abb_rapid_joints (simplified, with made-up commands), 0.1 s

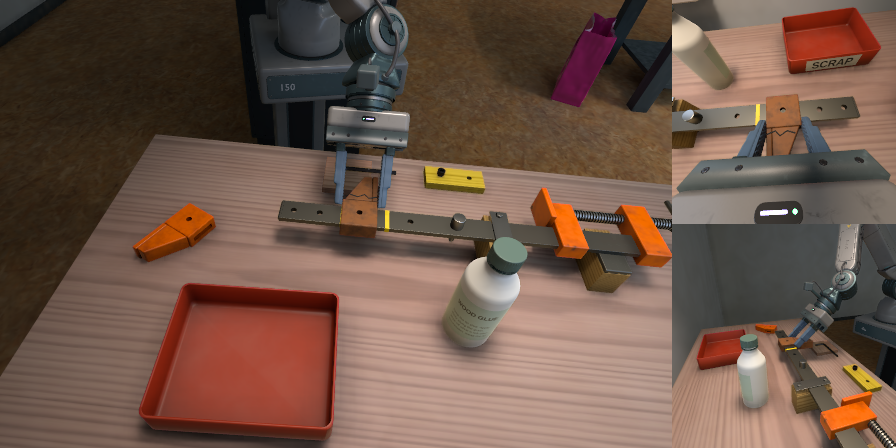R joints 33 35 45 122 -117 37 -60, 631 -19 66, 68 -20 -71, -29 -96 -1, 50. Torso joints 467. Camera 1030 -160 475, -65 18 -74, 20 98 5
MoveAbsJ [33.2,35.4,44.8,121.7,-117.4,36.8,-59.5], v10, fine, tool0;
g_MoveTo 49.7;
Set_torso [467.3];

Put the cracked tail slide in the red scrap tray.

MoveAbsJ [37.8,34.8,45.6,123.4,-120.5,35.1,-59.1], v200, fine, tool0;
g_MoveTo 43.7;
